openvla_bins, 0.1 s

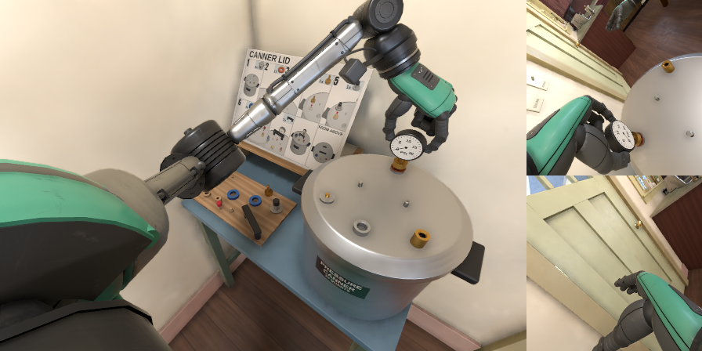R 572 284 112, 43 -52 74, 90 19 -39, 96, tips 15 -12 123, 21 106 124, 4 106 125, -13 107 122, -28 104 102. L 274 -64 433, 21 60 77, -75 -41 52, 34, tips 16 -12 124, 15 -77 126, 6 -45 63, -10 -43 56, -22 -42 51. Base. Head 38 38. Camera 606, -7 -73 -68

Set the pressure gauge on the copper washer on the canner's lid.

128 128 128 128 128 128 255 128 128 128 128 128 128 128 128 128 128 128 128 128 128 128 128 128 128 121 123 133 50 128 135 130 128 122 130 128 128 128 128 128 128 128 128 128 128 128 128 128 128
